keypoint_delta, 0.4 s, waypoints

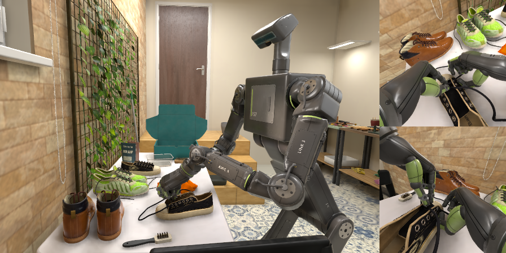R -86 425 896, -11 74 -67, -86 -40 -30, 6, tips 18 32 106, 18 62 108, 7 43 74, -10 40 66, -22 39 59. L -65 394 859, -1 96 28, 100 -1 7, 0, tips 18 -38 125, 19 -53 126, 6 -45 63, -10 -43 56, -22 -42 51. Base. Camera 467, 0 13 99, 100 -2 0

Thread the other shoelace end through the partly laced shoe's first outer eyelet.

R500500500496498499504502501t500500500i500499500m500500500r500500500l500500500 L502485492504500499495500499t498489497i499510497m500500502r500501502l501501500 B500500500
